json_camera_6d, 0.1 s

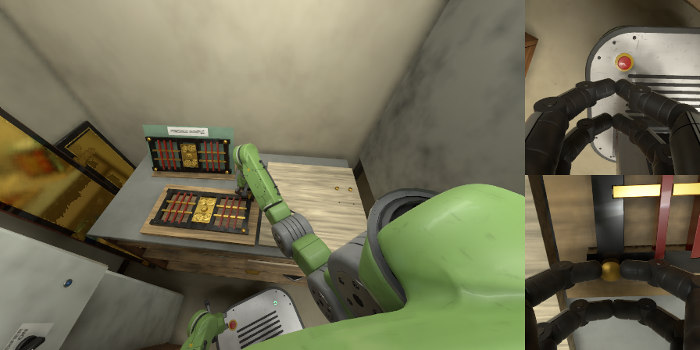R -59 91 822, 0 64 77, -99 -9 7, 12, tips 19 -15 131, 18 13 131, -18 6 128, -18 -6 128. L -194 656 763, 0 64 77, 92 -29 24, 0, tips 18 9 146, 18 -4 146, -18 -6 146, -18 7 146. Base. Head -22 50. Camera 1498, 0 -64 -77
{"right": {"position": [-0.059, 0.091, 0.822], "rotation": [-0.116, 0.766, -0.633, -0.993, -0.089, 0.074], "gripper": 0.012, "thumb": [0.019, -0.015, 0.131], "index": [0.018, 0.013, 0.131], "middle": [-0.018, 0.006, 0.128], "ring": [-0.018, -0.006, 0.128]}, "left": {"position": [-0.194, 0.656, 0.763], "rotation": [-0.381, -0.712, 0.590, 0.925, -0.293, 0.243], "gripper": 0.000, "thumb": [0.018, 0.009, 0.146], "index": [0.018, -0.004, 0.146], "middle": [-0.018, -0.006, 0.146], "ring": [-0.018, 0.007, 0.146]}, "base": [0.000, 0.000, 0.000], "head": [-0.391, 0.879]}

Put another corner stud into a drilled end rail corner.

{"right": {"position": [-0.060, 0.092, 0.822], "rotation": [-0.115, 0.766, -0.632, -0.993, -0.089, 0.073], "gripper": 0.000, "thumb": [0.019, -0.008, 0.127], "index": [0.018, 0.004, 0.126], "middle": [-0.018, 0.004, 0.126], "ring": [-0.018, -0.004, 0.127]}, "left": {"position": [-0.194, 0.656, 0.763], "rotation": [-0.381, -0.711, 0.590, 0.925, -0.293, 0.243], "gripper": 0.000, "thumb": [0.018, 0.006, 0.145], "index": [0.018, -0.001, 0.145], "middle": [-0.018, -0.003, 0.144], "ring": [-0.018, 0.003, 0.144]}, "base": [0.000, 0.000, 0.000], "head": [-0.391, 0.879]}
